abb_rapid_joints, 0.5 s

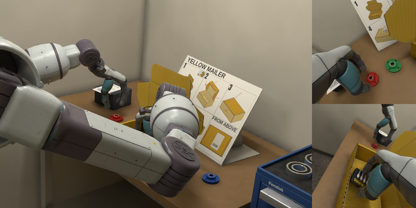R joints 83 19 -68 77 75 -61 -27, 772 109 36, -1 -1 -100, 25 97 -1, 47, tips 22 22 153, 30 89 155, 6 89 154. L joints 63 44 -30 85 42 -66 19, 853 405 74, 2 -1 -100, -100 0 -2, 44, tips 22 -26 153, 30 -91 155, 6 -90 154. Torso joints 473. Base. Camera -324 -1127 873, 63 68 -38, 75 -65 7
T_ROB_R: MoveAbsJ [83.0,18.8,-67.9,77.2,75.5,-60.5,-27.2], vmax, fine, tool0;
T_ROB_R: g_MoveTo 46.6;
T_ROB_R: Set_thumb [22.1,22.3,153.2];
T_ROB_R: Set_index [29.8,89.2,154.5];
T_ROB_R: Set_middle [6.2,89.3,154.4];
T_ROB_L: MoveAbsJ [62.6,44.3,-30.5,84.8,42.1,-65.9,19.0], vmax, fine, tool0;
T_ROB_L: g_MoveTo 44.1;
T_ROB_L: Set_thumb [21.5,-25.6,153.2];
T_ROB_L: Set_index [29.7,-90.5,154.7];
T_ROB_L: Set_middle [6.0,-89.8,154.4];
Set_torso [473.0];
Set_base [0.0,0.0,0.0];

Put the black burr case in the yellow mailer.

T_ROB_R: MoveAbsJ [82.1,18.6,-68.0,76.4,75.0,-59.7,-28.0], vmax, fine, tool0;
T_ROB_R: g_MoveTo 50.6;
T_ROB_R: Set_thumb [21.4,20.2,153.6];
T_ROB_R: Set_index [30.0,91.2,154.6];
T_ROB_R: Set_middle [6.1,92.4,154.7];
T_ROB_L: MoveAbsJ [62.7,44.3,-30.5,84.7,42.1,-65.9,19.0], vmax, fine, tool0;
T_ROB_L: g_MoveTo 43.8;
T_ROB_L: Set_thumb [21.3,-25.7,153.2];
T_ROB_L: Set_index [29.6,-90.0,153.9];
T_ROB_L: Set_middle [6.0,-89.7,154.4];
Set_base [0.0,0.1,0.0];
